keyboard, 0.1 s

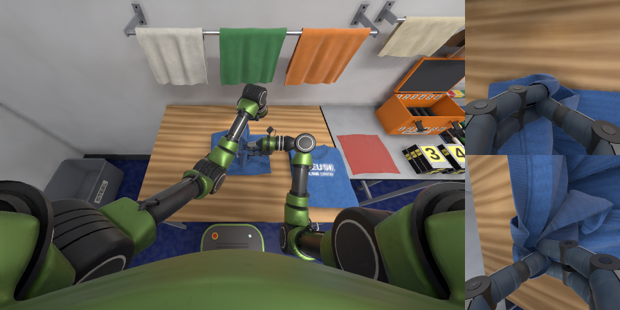R 76 615 375, -61 76 21, 78 63 -1, 0, tips 0 -5 140, 12 5 143, -12 7 144. L 74 615 570, -33 86 38, 93 36 -1, 0, tips 0 2 139, 12 -4 143, -12 -6 144. Base. Head 0 60. Camera 1598, 0 87 50, 100 0 0

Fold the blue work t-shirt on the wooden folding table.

R> d4 f3 L> d4 f3
